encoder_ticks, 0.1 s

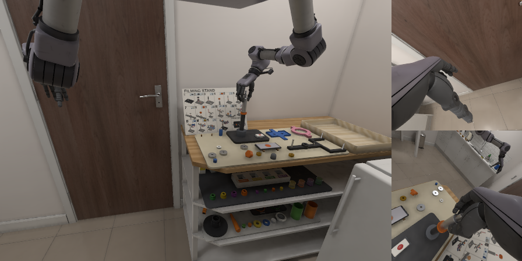R joints 4 44 87 81 -95 -93, 376 -444 245, 0 0 -100, -6 100 0, 28, tips 15 25 125, 22 68 125, 5 68 125, -11 40 66, -27 38 59. L joints 21 21 79 22 -64 -4, 592 424 272, 0 0 -100, -100 0 0, 96, tips 15 12 123, 26 -105 124, 5 -106 125, -16 -106 122, -40 -102 103. Torso joints 788. Base. Camera -395 246 471, 83 -41 -38, -44 -90 1
2098,2553,3038,2971,967,988,28,15,25,125,22,68,125,5,68,125,-11,40,66,-27,38,59,2289,2284,2944,2303,1324,1998,96,15,12,123,26,-105,124,5,-106,125,-16,-106,122,-40,-102,103,788,0,0,2048

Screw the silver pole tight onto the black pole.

2098,2553,3038,2970,966,989,20,15,31,125,22,64,125,5,63,125,-11,40,66,-27,37,59,2289,2285,2944,2303,1323,1998,96,15,12,123,26,-105,124,5,-106,125,-16,-106,122,-40,-102,103,788,0,0,2048
